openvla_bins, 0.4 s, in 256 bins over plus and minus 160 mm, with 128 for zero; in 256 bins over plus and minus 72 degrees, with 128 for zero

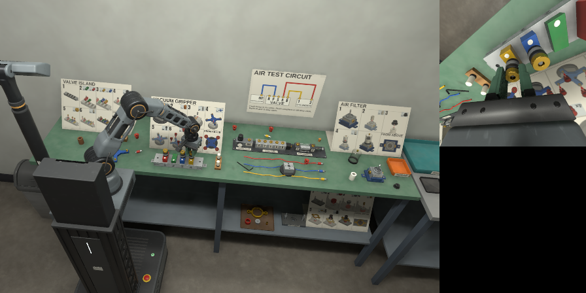R -153 30 1750, -5 73 68, -90 -33 29, 24. Base. Camera 1323, 5 -73 -68

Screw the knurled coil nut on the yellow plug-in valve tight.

128 128 128 127 146 145 106 128 128 128
